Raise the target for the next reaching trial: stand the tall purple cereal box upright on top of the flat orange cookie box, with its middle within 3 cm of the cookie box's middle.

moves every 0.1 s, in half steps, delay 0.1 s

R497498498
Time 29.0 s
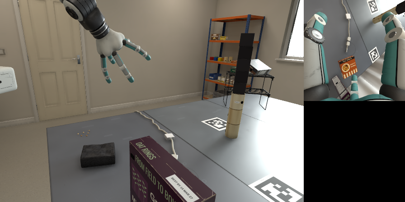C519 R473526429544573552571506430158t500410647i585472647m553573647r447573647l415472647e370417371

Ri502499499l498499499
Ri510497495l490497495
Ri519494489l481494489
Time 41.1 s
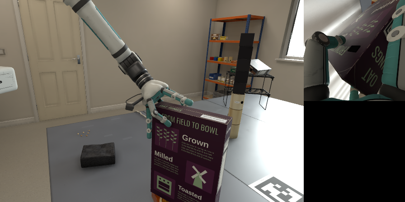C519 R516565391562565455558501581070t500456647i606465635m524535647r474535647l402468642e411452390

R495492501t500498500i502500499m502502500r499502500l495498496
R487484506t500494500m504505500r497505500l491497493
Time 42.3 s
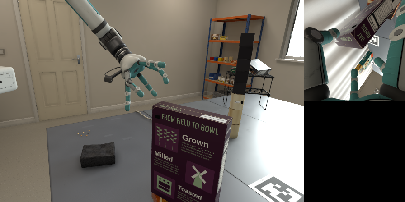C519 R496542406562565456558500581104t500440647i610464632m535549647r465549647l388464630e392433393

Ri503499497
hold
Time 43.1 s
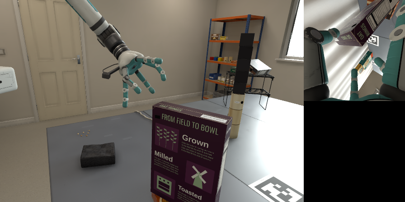C519 R495542406561565456559500581104t500440647i611464631m535549647r465549647l388464630e391433393

hold
hold
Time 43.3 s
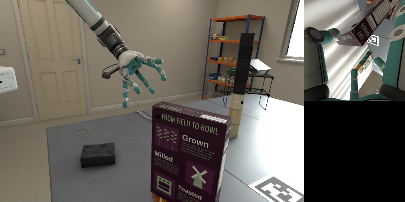C519 R495542406561565456559500581104t500440647i611464631m535549647r465549647l388464630e391433393

hold
hold
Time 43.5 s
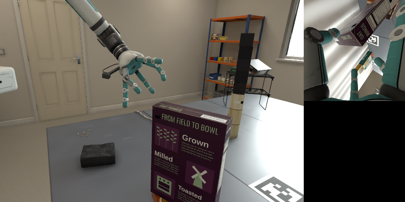C519 R495542406561565456559500581104t500440647i611464631m535549647r465549647l388464630e391433393

done
